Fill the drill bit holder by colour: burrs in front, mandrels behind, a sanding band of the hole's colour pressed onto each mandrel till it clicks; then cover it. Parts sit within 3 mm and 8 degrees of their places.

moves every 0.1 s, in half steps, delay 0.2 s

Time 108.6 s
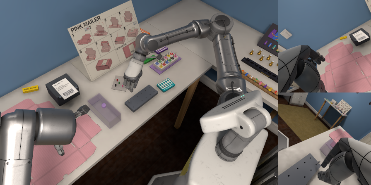C551 R502724431498600495459494409004t516536634i517565635m507547580r489544571e592658475 L440662333500600500583500444104t509510633i525388635m506387635r489387631e458642237

Re484502498
hold
hold
R502498499
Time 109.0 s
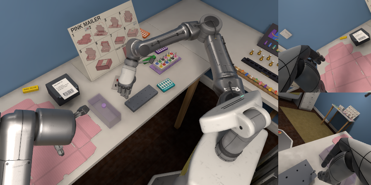C551 R498725426498600494466494406004t516536634i517565635m507547580r489544571e587658474 L440662333500600500583500444104t509510633i525388635m506387635r489387631e458642237

hold
R505506498499500503500
R514522496494500505500
R517536494494500505500
R511538495495500504500
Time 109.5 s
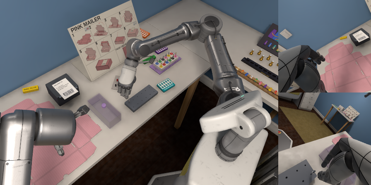C551 R498725426498600494466494406004t516536634i517565635m507547580r489544571e587659475 L440662333500600500583500444104t509510633i525388635m506387635r489387631e458642237

R505528498
R501514497
hold
hold
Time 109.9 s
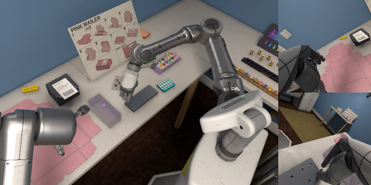C551 R500733425495599490466489406004t516536634i517565635m507547580r489544571e590663476 L440662333500600500583500444104t509510633i525388635m506387635r489387631e458642237

Rt500503500i500497500
Rt501505500i501496500
Ri501495500
Rt501504500i501495500
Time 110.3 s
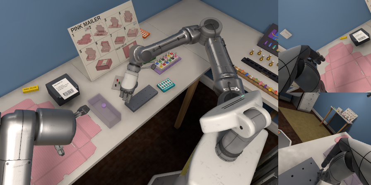C551 R500733425495599491466489406001t516538634i517563636m507547580r489544571e589663476 L440662333500600500583500444104t509510633i525388635m506387635r489387631e458642237

Rt501504500i500495500
Rt500502499i500498499
Rt501506498i501494498m500500499r500500498
Rt501510496i502490496m500500496r500500497
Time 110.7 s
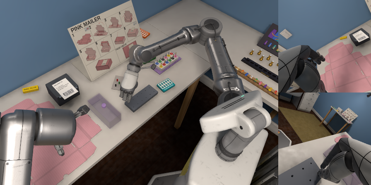C551 R500733425495599491466489406000t517541635i517560636m507547580r489544571e589663476 L440662333500600500583500444104t509510633i525388635m506387635r489387631e458642237

Rt501511496i502490496r500500497
Rt501511497i502489496m500500497r500500497
Rt501511497i501489496m500500497r500500497
Rt501511497m500500497r500500497
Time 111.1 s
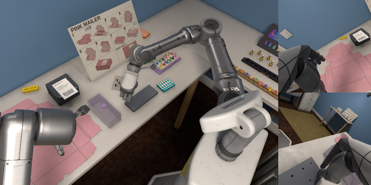C551 R500733425495599491466489406000t517542634i518559635m507547576r489544568e589663476 L440662333500600500583500444104t509510633i525388635m506387635r489387631e458642237

Rt501511496m500500497r500500497
Rt501511496m500500497r500501497
Rt501511496m500500497r500501497
R503498501t501510497m500500497r500501497
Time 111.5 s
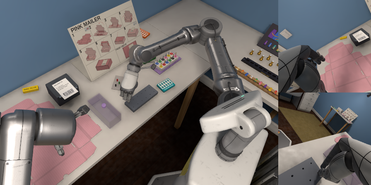C551 R500733425495599491466489406000t517542634i518559635m507547572r489544564e589663476 L440662333500600500583500444104t509510633i525388635m506387635r489387631e458642237

Rt500510497m500500497
Rt500510497m500501497r500501498
R502500499t501511496
Rt501511496r499502499
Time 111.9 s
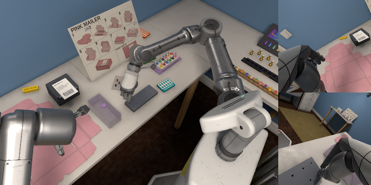C551 R500733425495599491466489406000t517542634i518559635m507548569r489545561e590663476 L440662333500600500583500444104t509510633i525388635m506387635r489387631e458642237

R502496499t501510496i502490496
R502482499t500508497i501491497
R505464502500502500500t500507498i501492498
R513446514499510498500t500507498i501494498
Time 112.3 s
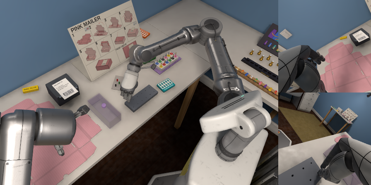C551 R500732425495599491466489406000t517541634i518558635m507549568r489547560e590663476 L440662333500600500583500444104t509510633i525388635m506387635r489387631e458642237

R524438533499520498500t500507498m500500501r500499501e547468497
R540450559499528498500t500506498e570468495
R555468578499532498500t500506498m500500502r501499502e589476493
R562480590499534498500t500506498i501495498e596486490
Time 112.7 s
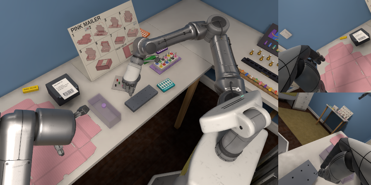C551 R504721432495599491455489411000t517541634i518559635m507549568r488546561e600657475 L440662333500600500583500444104t509510633i525388635m506387635r489387631e458642237

R561480593499534498500t500506498e590488486
R561480593499534498500t500506498m500499501e584490482
R561482593501532497500t500506498r500500501e576488479
R560484591501532497500t500506499e569488478
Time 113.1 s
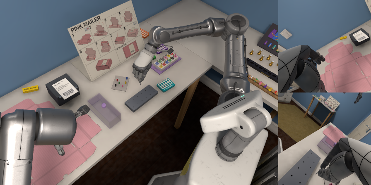C551 R517717451493599491435489425000t517541634i518559635m507548570r489546562e619654472 L441661333500600500583500444104t509510633i525388635m506387635r489387631e458642237

R560484591501534497500t500505499m500500501
R560486591499534498500t500506498
R561488593499534498500t500506498
R561490593500534496500t500506498
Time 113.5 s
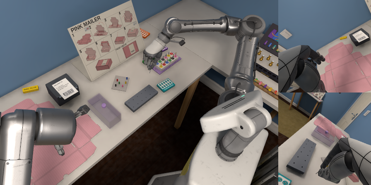C551 R529714470493599493419490442000t517541634i518559635m507548571r489546563e634652467 L441661333500600500583500444104t509510633i525388635m506387635r489387631e458642237

R563492592500534496500t500505498
R562496590501534497500t500505498r500499500
R560496591501532497500t500505498
R560498591501532497500t500506499
